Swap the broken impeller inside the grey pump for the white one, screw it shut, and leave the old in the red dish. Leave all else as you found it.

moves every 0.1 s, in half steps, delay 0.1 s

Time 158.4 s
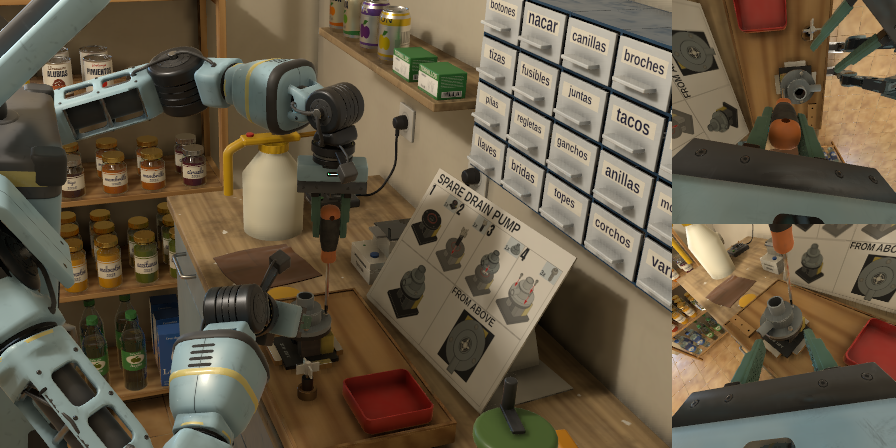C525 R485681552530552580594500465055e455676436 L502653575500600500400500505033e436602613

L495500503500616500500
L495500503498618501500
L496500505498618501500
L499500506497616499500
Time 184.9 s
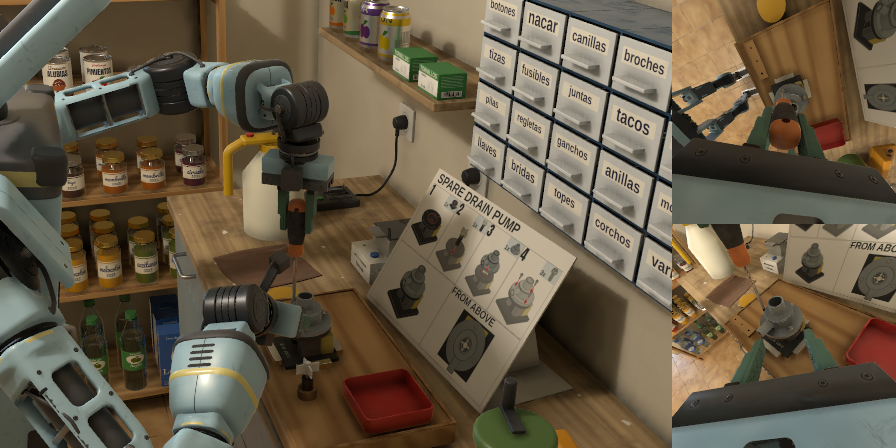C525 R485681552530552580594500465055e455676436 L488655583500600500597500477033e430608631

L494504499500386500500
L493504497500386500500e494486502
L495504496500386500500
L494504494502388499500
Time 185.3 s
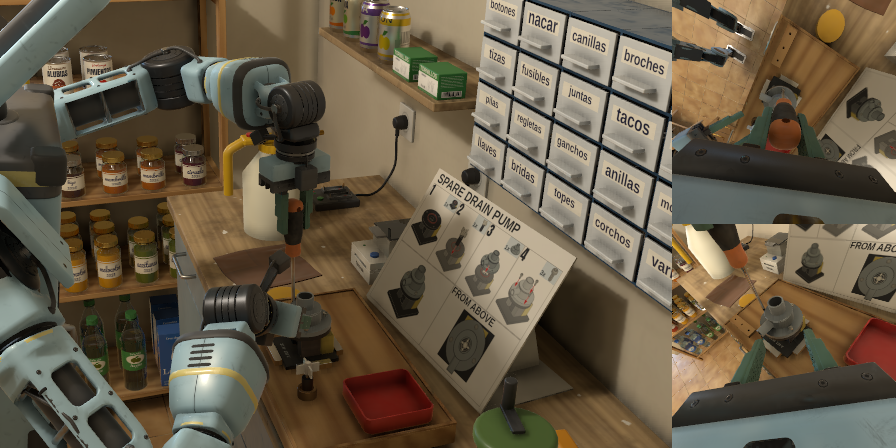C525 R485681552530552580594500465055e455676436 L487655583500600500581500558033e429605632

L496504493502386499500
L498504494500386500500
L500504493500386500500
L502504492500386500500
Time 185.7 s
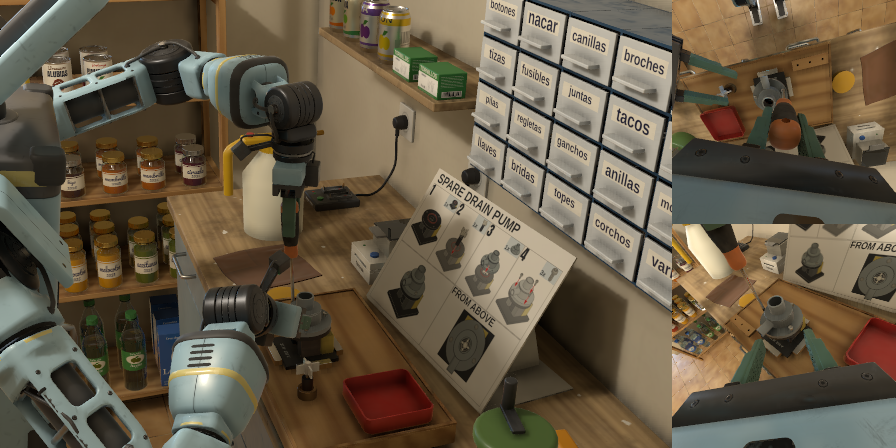C525 R485681552530552580594500465055e455676436 L486655581500600500509500600033e428603631

L502504492502384499500e499480491
L505504492502382499500
L506504494500382500500
L507504496500382500500
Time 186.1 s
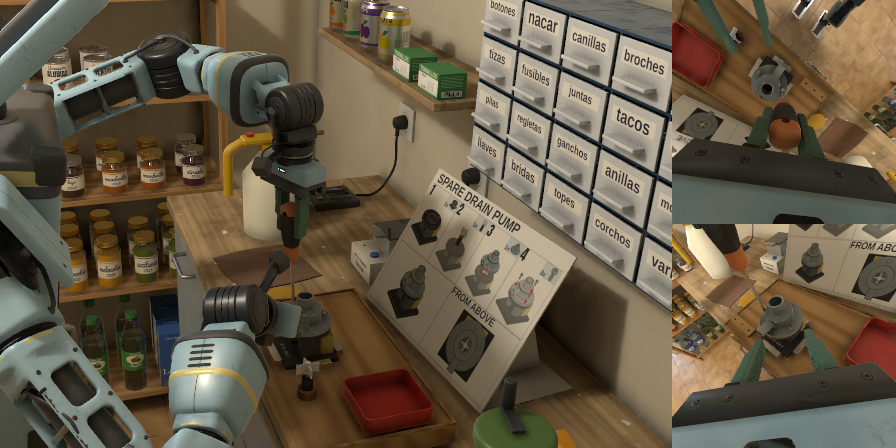C525 R485681552530552580594500465055e455676436 L487655580500600500422500562033e428599629

L508504497500382500500
L506502498502404499500
L503494498502450499500
L500490500500508500500
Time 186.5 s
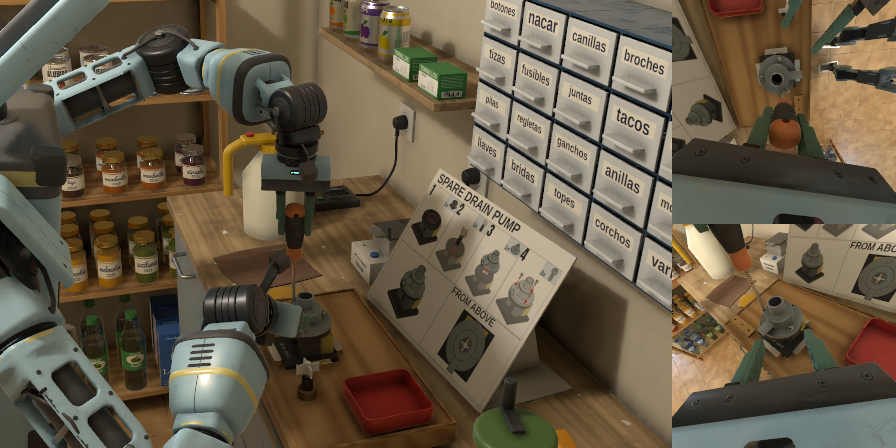C525 R485681552530552580594500465055e455676436 L488654579500600500400500492033e428596627

L497492502497568499500
L493498504497604499500
L493500504500616500500e499510510
L495500503500618500500e500510507
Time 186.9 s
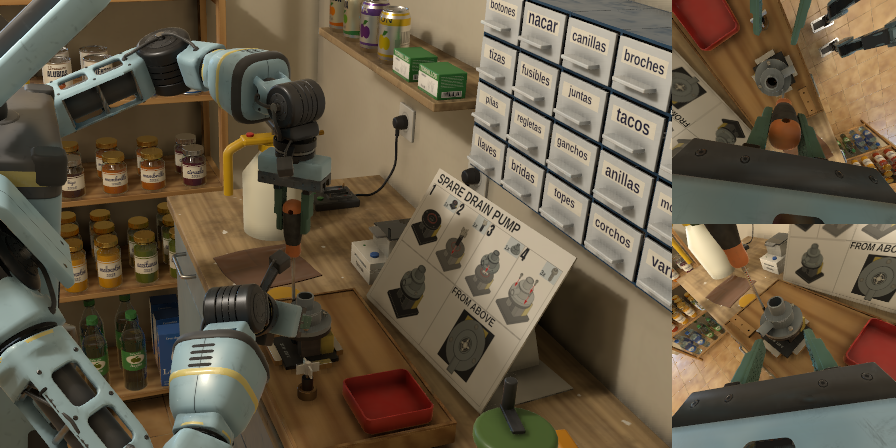C525 R485681552530552580594500465055e455676436 L487653580500600500410500544033e428597628

L496500505500618500500
L497500507500618500500
L498502508500614500500
L500500507498614501500
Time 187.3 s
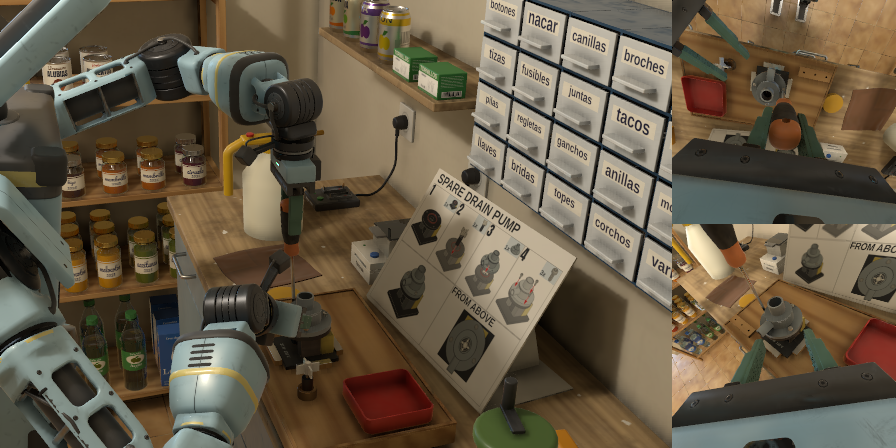C525 R485681552530552580594500465055e455676436 L486653581500600500478500598033e428600630

L502500506498614501500
L503502505500612500500
L503500505499612498500e501508502
L506500506497612499500
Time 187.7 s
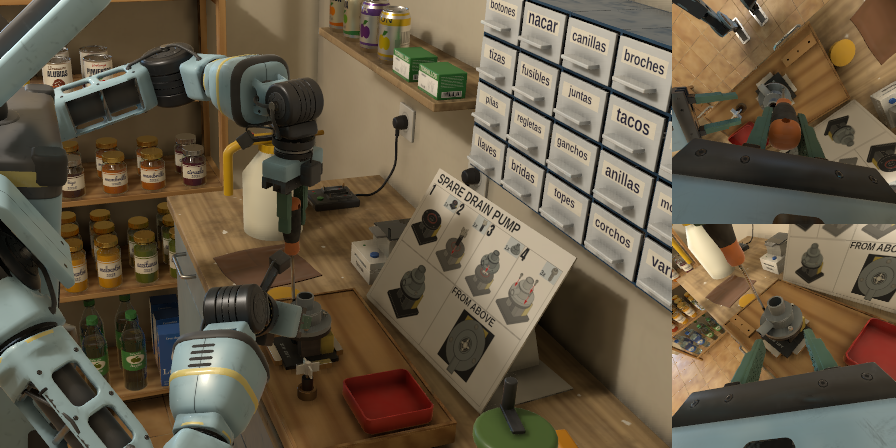C525 R485681552530552580594500465055e455676436 L487654582500600500551500586033e429604632

L508498505500612500500
L506502501500612500500
L506502498500612500500
L506500498500614500500
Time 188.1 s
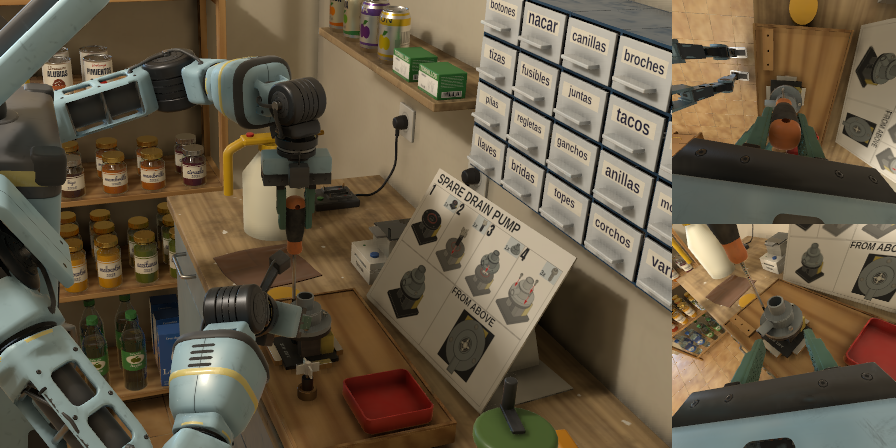C525 R485681552530552580594500465055e455676436 L488654583500600500600500508033e429606632

L505500497500612500500
L507500496500614500500
L506500494500616500500e505502492
L503500493500616500500e504500495
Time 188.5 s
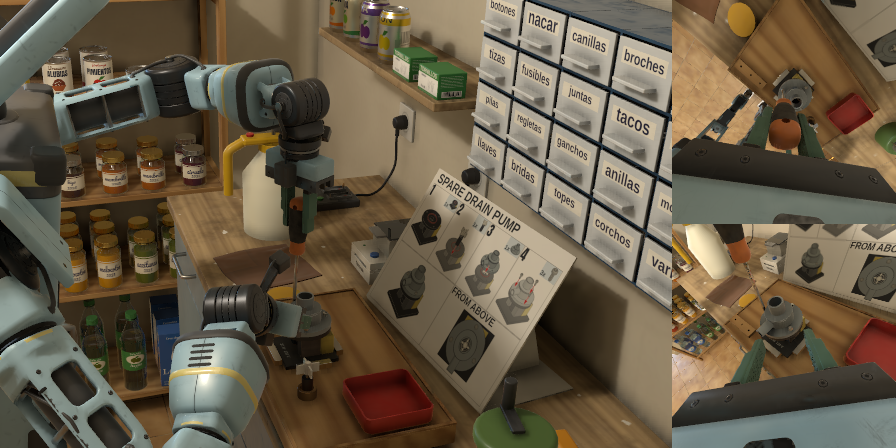C525 R485681552530552580594500465055e455676436 L489654582500600500579500438033e430609630

L501500494500618500500
L500500493498616501500
L500502496500578500500
L499512498500530500500
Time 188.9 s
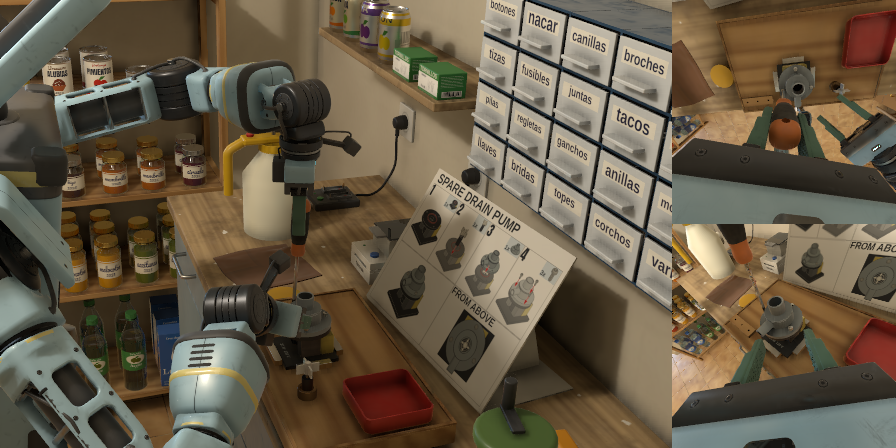C525 R485681552530552580594500465055e455676436 L490654581500600500495500400033e431610629

L500512500500506500500
hold
hold
L502506503500450500500
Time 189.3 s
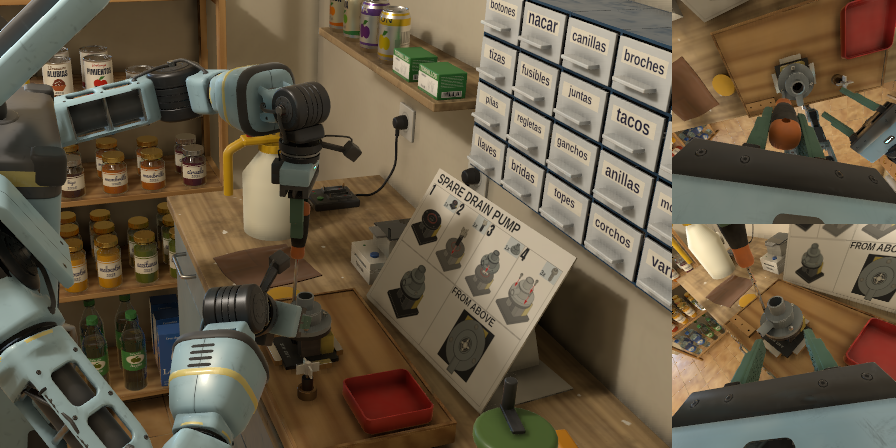C525 R485681552530552580594500465055e455676436 L489655581500600500488500401033e431611629

L502506506500400500500
L500506507500382500500
L498506508500380500500
L497506507500382500500
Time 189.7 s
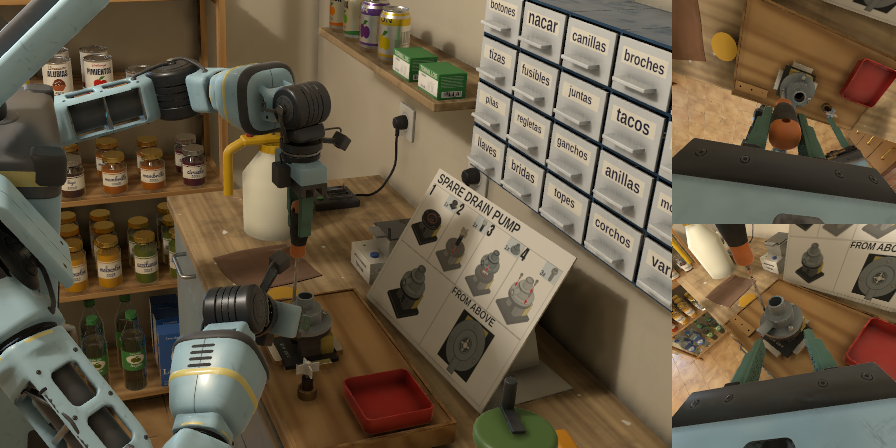C525 R485681552530552580594500465055e455676436 L489655582500600500554500416033e431610630

L494506506500384500500e493488507
L493506504500386500500
L492506503500384500500
L493506500500384500500
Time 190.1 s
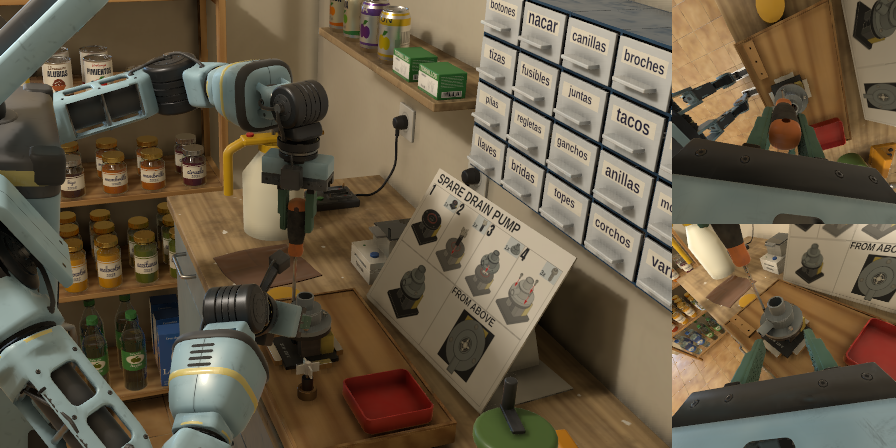C525 R485681552530552580594500465055e455676436 L488655583500600500599500487033e430608631

L493506500500386500500
L493506497500386500500
L494506494500384500500
L496504493500384500500
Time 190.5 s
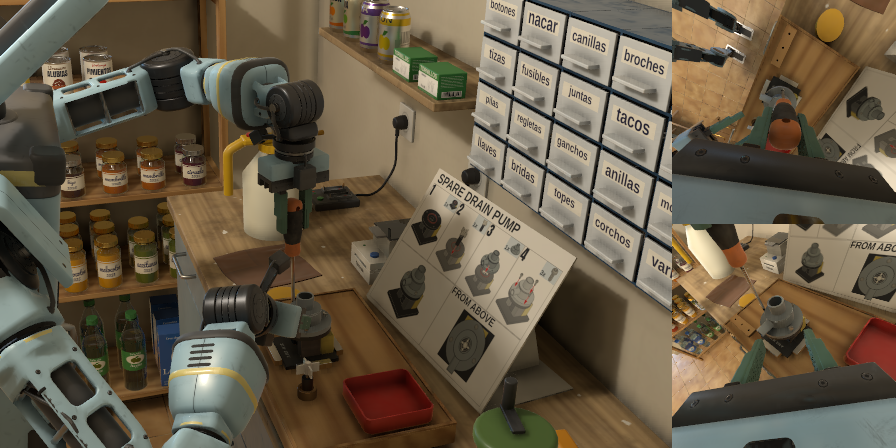C525 R485681552530552580594500465055e455676436 L487655583500600500582500558033e429606632

L496504493500384500500e498484497
L497504492500386500500e498482497
L499504491500386500500e498484494
L502504492500384500500
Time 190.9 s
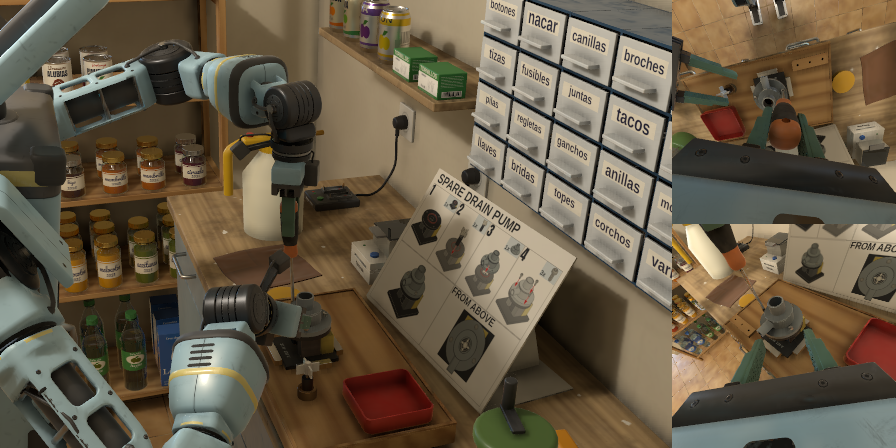C525 R485681552530552580594500465055e455676436 L486655581500600500499500600033e428603632

L502504492500382500500
L505504492500382500500
L505504492500380500500
L507504493500380500500
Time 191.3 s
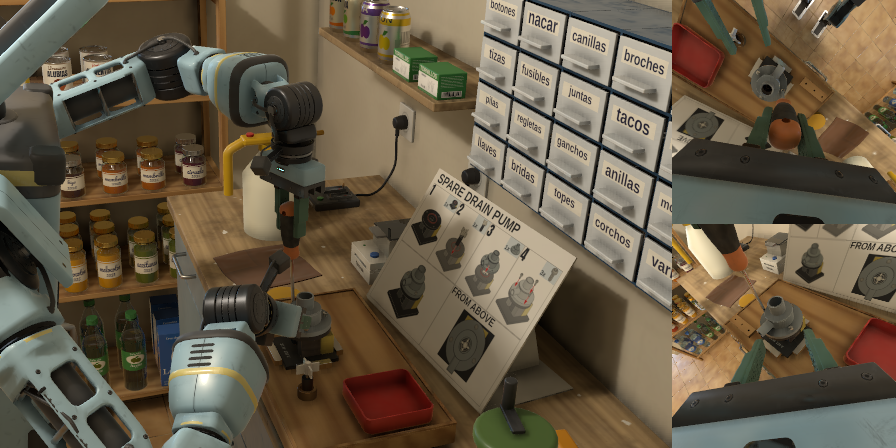C525 R485681552530552580594500465055e455676436 L486654580500600500422500562033e428600630

L508504495500382500500
L508502497500404500500
L504496500500450500500
L500492500500508500500
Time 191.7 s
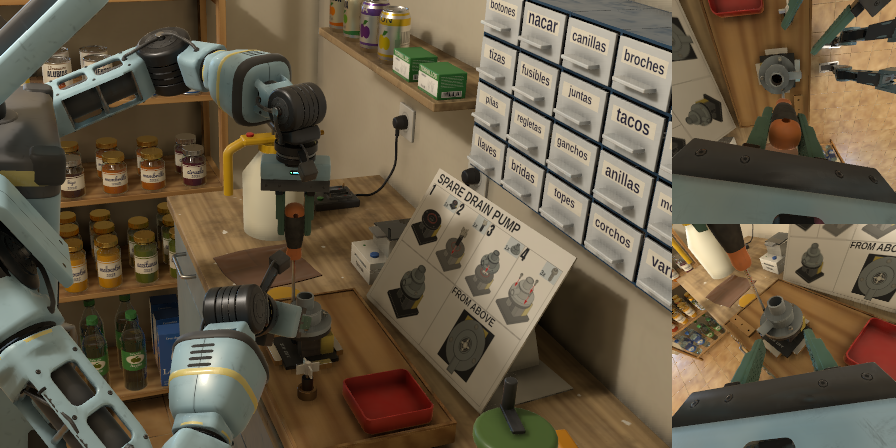C525 R485681552530552580594500465055e455676436 L488654579500600500400500491033e429597627

L496492500499568498500
L492498503500606500500
L492500505498616501500
L494500506498618501500e498510511
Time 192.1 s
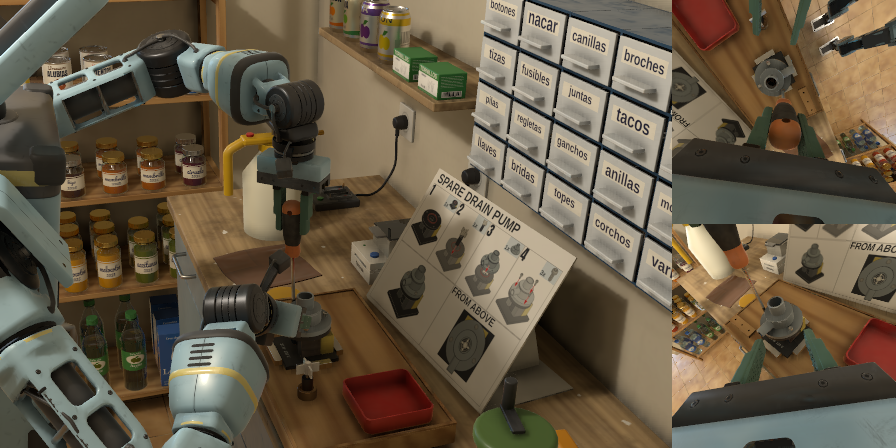C525 R485681552530552580594500465055e455676436 L487653579500600500411500545033e428598628

L495500508500618500500
L497498507500616500500
L498500508500614500500
L500502507498614501500
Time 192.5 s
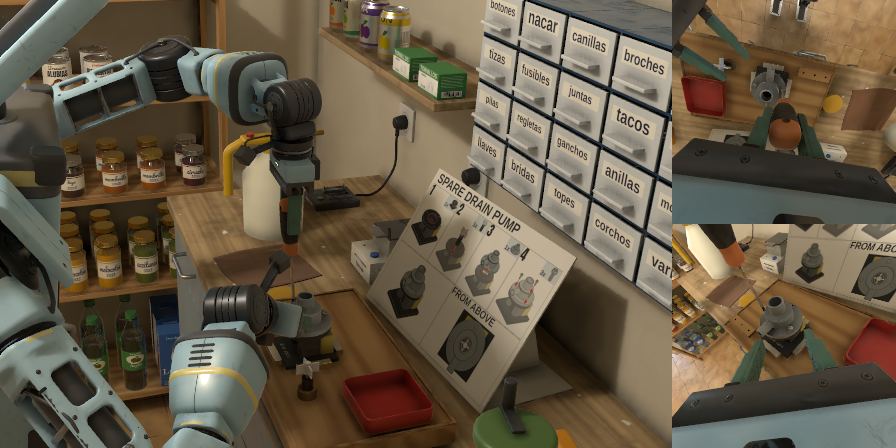C525 R485681552530552580594500465055e455676436 L486653581500600500478500598033e428601630

L503500508498614501500
L504500507499614498500
L506500506499612498500
L506500506500612500500
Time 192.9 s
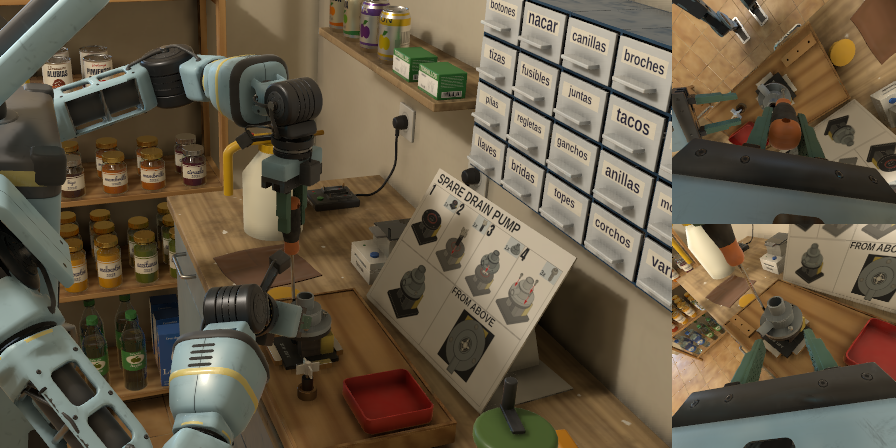C525 R485681552530552580594500465055e455676436 L486654582501600500560500580033e428605632

L507500503500612500500e503506498
L508502502500612500500
L507500500500612500500
L506500498500612500500
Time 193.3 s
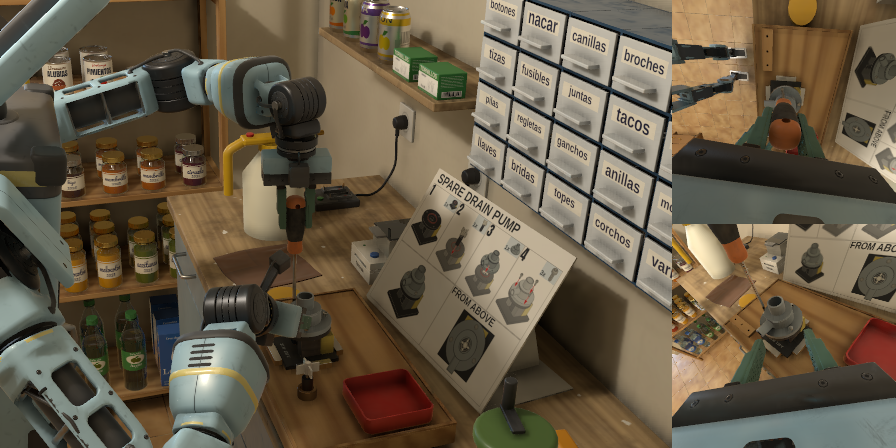C525 R485681552530552580594500465055e455676436 L488654583500600500600500508033e429607632

L507500496500614500500
L507500496500614500500
L506500494500614500500
L505500492500616500500
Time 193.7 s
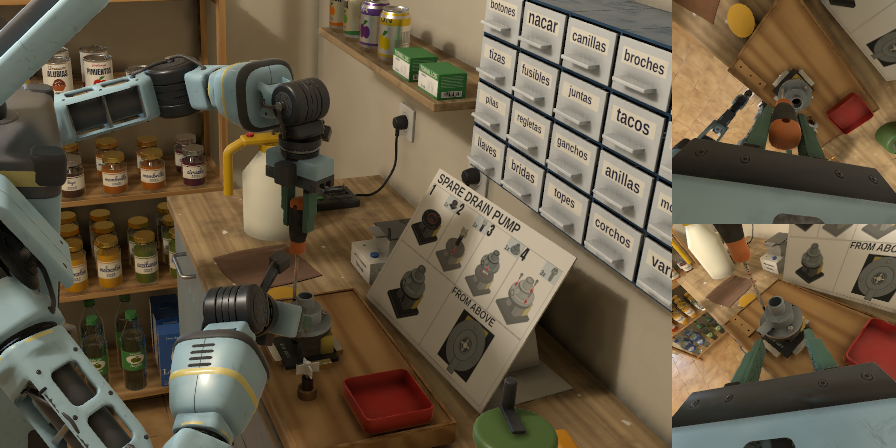C525 R485681552530552580594500465055e455676436 L489654582501600500571500430033e430609631

L502502492500618500500
L500500493500614500500e504500495
L498504494500578500500
L499510498500530500500
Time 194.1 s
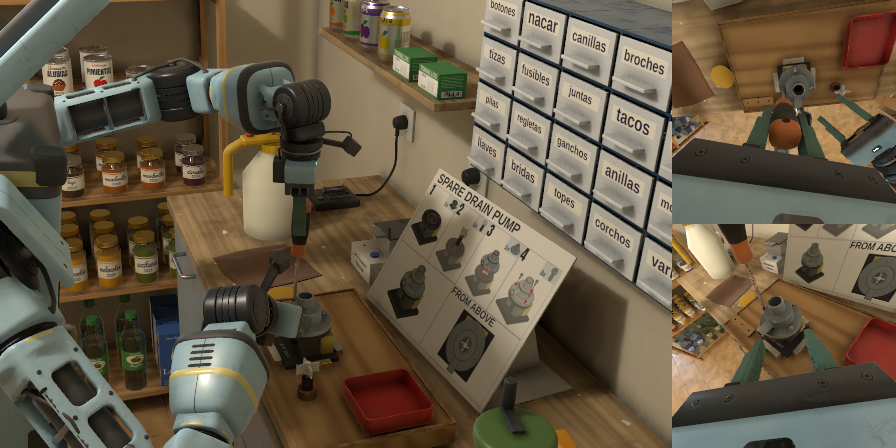C525 R485681552530552580594500465055e455676436 L490654581501600500495500400033e431611629

L500510500
L500508500500500500500
hold
hold
